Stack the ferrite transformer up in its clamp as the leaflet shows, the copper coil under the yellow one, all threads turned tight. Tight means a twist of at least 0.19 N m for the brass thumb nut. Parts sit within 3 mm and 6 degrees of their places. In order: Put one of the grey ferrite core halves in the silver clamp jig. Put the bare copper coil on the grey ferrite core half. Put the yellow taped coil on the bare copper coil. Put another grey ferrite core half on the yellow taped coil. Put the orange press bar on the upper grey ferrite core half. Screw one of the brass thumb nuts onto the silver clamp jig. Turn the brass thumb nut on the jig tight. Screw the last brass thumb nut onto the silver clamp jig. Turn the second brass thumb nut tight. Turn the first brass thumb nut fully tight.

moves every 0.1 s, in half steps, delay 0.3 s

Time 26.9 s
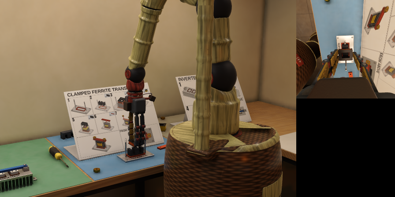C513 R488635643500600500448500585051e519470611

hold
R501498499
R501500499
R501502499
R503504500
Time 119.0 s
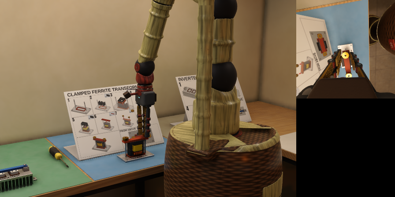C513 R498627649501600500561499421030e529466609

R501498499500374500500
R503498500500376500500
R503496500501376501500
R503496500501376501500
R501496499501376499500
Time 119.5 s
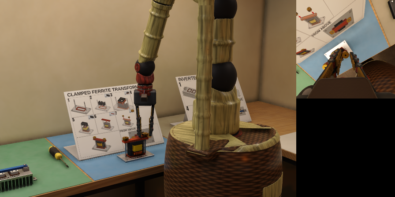C513 R498627649500600500598500522030e529466609

R501498499501376499500
R500498500501376499500
R501498499500376500500
R501498499500374500500
R503498500500374500500
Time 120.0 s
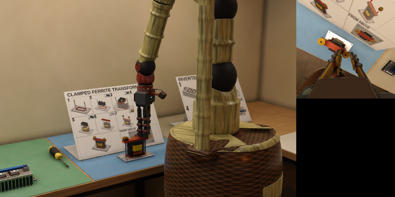C513 R498627649500600500523500597030e529466609

R503496500501376499500
R501496499501376499500
R501498499500376500500
R501498499500376500489
R501498499500376500500
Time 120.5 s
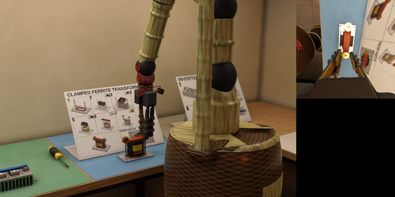C513 R498627649500600500422500563030e529466609

R501496499500384500500
R501496499500426500500
R503496500501470501500
R503498500
hold
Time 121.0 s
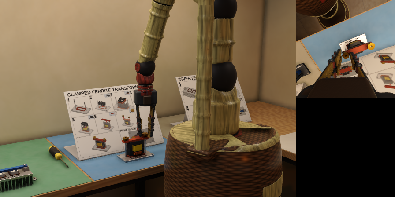C513 R498627649500600499407500462027e529466609

R503498500500502500495
hold
hold
R503498500500550500500
R503498500500598500500
R503498500499622501500
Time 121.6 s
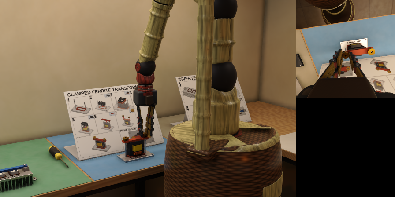C513 R498627649500600500410500457023e529466609

R503498500499624501500
R503498500499626501500e500504500
R504498499500626500500
R504498499500624500500
R504498499499624501500
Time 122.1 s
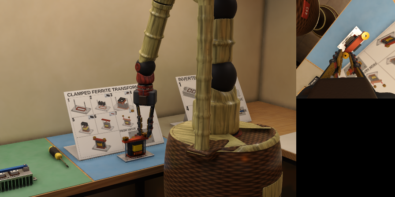C513 R498627649499600500406500533023e529466609

R504498499499624501500
R504498499499626501500
R503498497500626500500
R503498497500624500500
R503498497499624501500
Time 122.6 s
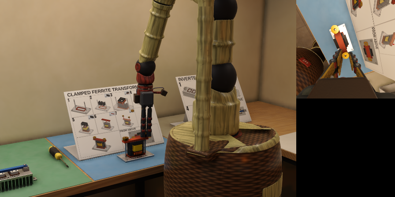C513 R498627649499600500499500600023e530466609

R503498497499624501500
R503498497499624501500
R503498497499624501500
R503498497499624501500
R503498497499624501500
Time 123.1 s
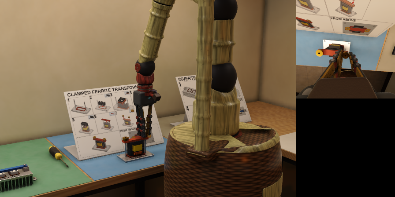C513 R498627649500600501590499544023e529466609

R503498497499624501500
R501498499499624501500
R501498499500624500500
R501498499500624500500
R501498499500624500500
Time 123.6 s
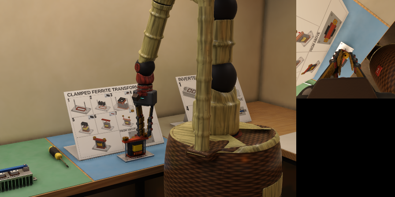C513 R498627649501600500585500448023e529466609

R501498499501624501500
R501498499501624501500
R501498499500616500510
R501498499499578501507
R503498500500528500500
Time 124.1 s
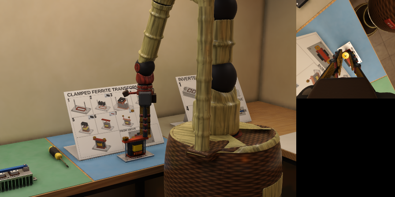C513 R498628649500600500479500402023e529466609

R503498500500462500500
R503498500500406500500
R503496500500380500500
R501496499500376500500
R501496499500376500500
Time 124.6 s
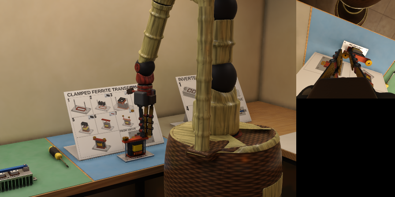C513 R498628649500600499455500411027e529466609

R501498499500374500500
R501498499500374500500
R501498499500376500500
R503496500500376500500
R503496500501376501500
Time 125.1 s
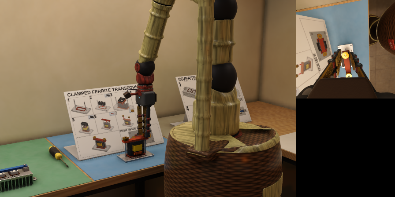C513 R498628649501600500562499421030e529466609

R501498499501376501500
R501498499501376499500
R500498500501376499500
R500496500500376500500
R503498500500374500500
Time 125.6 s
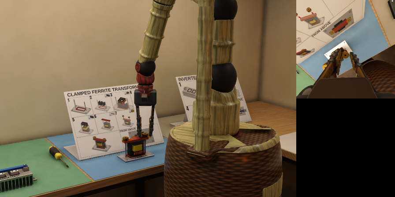C513 R498628649500600500598500521030e529466609

R503498500501374499500
R501498499501376499500
R501496499500376500500
R501496499500376500500
R503498500500376500500
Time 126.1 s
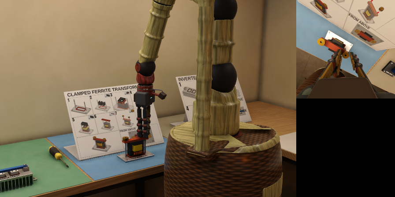C513 R498628649500600500523500597030e529466609

R501498499501376499500
R501498499500376500500
R501496499500376500500
R503496500500376500489
R503496500501374501500
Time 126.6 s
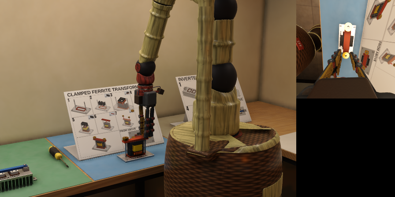C513 R498628649500600500430500571030e529466609

R501498499500382500500
R501498499500426500500
R501498499500472500500
hold
hold
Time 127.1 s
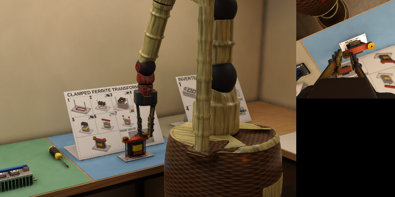C513 R498627649500600499405500469025e529466609

R504498499500500500495
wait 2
R503498497500550500500
R503498497500600500500
R503498497500622500500
R503498497499624501500
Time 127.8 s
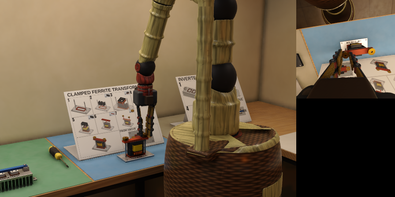C513 R498628649500600499408500460023e529466609

R503498497499626501500
R503498497499626501500
R503498497500626500500
R503498497499626501500
R503498497499626501500
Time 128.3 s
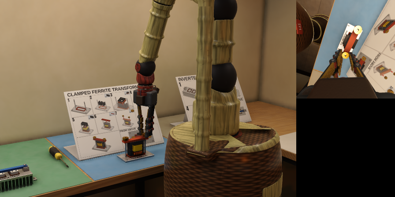C513 R498628649500600500422500562023e529466609

R503498497499624501500
R503498497499624501500
R503498497499624501500
R503498497499624501500
R503498497499624501500
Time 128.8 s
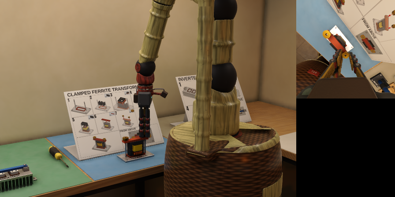C513 R498628649500600501533499595023e529466609

R501498499499624501500
R501498499499624501500
R501498499499624501500
R501498499499624501500
R501498499499624501500
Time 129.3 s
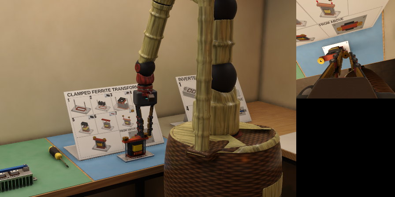C513 R498628649500600501597499523023e529466609

R501498499500624500500
R501498499501624501500
R501498499501624501500
R503498500500624500500
R503498500499624501500
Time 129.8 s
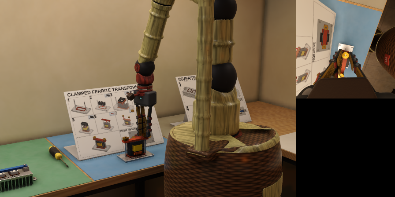C513 R498628649501600500563499422023e529466609

R503498500499624501500
R503498500500616500510
R504498499500578500507
R504498499500528500500
R504498499500460500500
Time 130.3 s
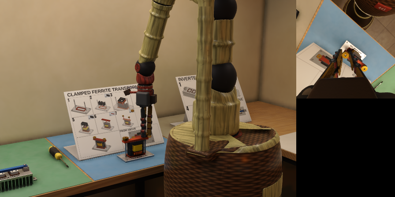C513 R498628649500600500449500414023e529466609

R501496499500406500500
R500496500501380499500
R500496500501376499500
R501498499500376500500
R501498499500376500500
